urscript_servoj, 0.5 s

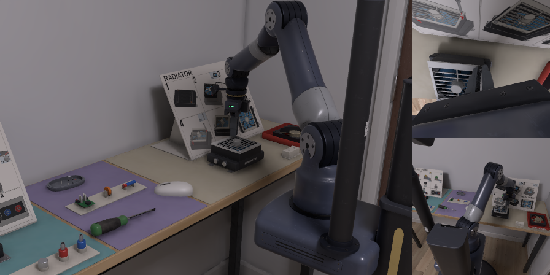R joints 30 47 73 0 60 -50, 511 -261 79, 0 0 -100, 34 -94 0, 8. Torso joints 492. Base. Camera -452 1210 692, 56 -76 -34, -80 -60 3
servoj([0.5253, 0.8160, 1.2761, 0.0020, 1.0527, -0.8705])
rq_move(236)
set_torso([0.492])
set_base([0.000, 0.000, 0.0000])

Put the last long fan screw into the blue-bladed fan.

servoj([0.5264, 0.8154, 1.2795, 0.0043, 1.0475, 0.3121])
rq_move(255)
